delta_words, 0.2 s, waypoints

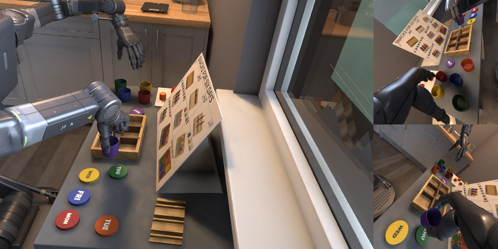R -179 544 680, 0 100 -1, 1 1 100, 45, tips 16 15 124, 23 75 126, 6 74 125, -10 42 56, -22 41 51. L -208 499 1161, 0 100 0, -68 0 73, 96, tips 15 12 123, 21 -106 124, 4 -106 125, -13 -107 122, -28 -104 102. Base. Camera 641, 5 56 82, 100 -8 0

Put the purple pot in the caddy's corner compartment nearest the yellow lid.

R left 20 up 8 away 47 tipaway 0 close 15t501509499i500496499m500495499r499501499l500500500 L left 1 down 1 tipaway 0 B500500500
